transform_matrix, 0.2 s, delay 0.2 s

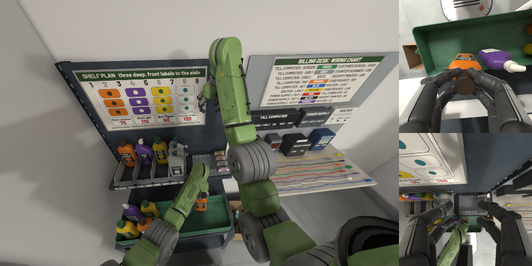R 648 -116 1386, 40 6 -91, 0 -100 -7, 45, tips 18 -30 147, 18 30 146, -18 30 147, -18 -30 147. L 491 -56 872, 0 -1 -100, 15 99 -1, 8, tips 19 10 146, 18 -14 146, -18 -12 146, -18 11 146. Base. Camera 120 -10 1695, 75 -8 -65, -11 -99 0
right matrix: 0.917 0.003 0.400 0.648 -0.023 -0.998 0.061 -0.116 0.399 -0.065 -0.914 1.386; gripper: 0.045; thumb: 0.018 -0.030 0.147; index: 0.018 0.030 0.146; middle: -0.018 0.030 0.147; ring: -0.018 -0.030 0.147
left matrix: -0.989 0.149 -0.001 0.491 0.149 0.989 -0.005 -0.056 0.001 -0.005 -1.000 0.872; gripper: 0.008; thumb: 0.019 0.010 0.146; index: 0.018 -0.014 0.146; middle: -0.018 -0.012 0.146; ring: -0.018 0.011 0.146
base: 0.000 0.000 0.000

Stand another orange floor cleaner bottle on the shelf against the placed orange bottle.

right matrix: 0.916 0.003 0.401 0.647 -0.023 -0.998 0.060 -0.116 0.400 -0.065 -0.914 1.386
left matrix: -0.992 0.128 -0.014 0.507 0.128 0.990 -0.065 -0.032 0.005 -0.067 -0.998 0.988; gripper: 0.000; thumb: 0.018 -0.010 0.134; index: 0.018 0.017 0.128; middle: -0.018 0.019 0.128; ring: -0.018 -0.019 0.128
